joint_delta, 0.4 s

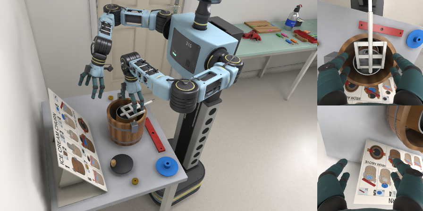R joints 87 46 -91 110 70 -75 -34, 523 -141 228, 35 7 -93, -17 98 1, 100, tips 18 -58 131, 19 58 131, -19 58 131, -19 -59 131. L joints 90 18 -95 105 91 -88 -2, 372 2 206, -6 6 -100, -2 100 6, 97, tips 19 57 131, 19 -56 132, -19 -57 131, -19 57 131. Torso joints 771. Base. Camera 797 737 952, -47 -59 -66, -84 53 12

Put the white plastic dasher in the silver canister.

R500500500500500500500501t500500500i500500500m500500500r500500500 L494494503483521489503501t500500500i500500500m500500500r500500500 B500500500
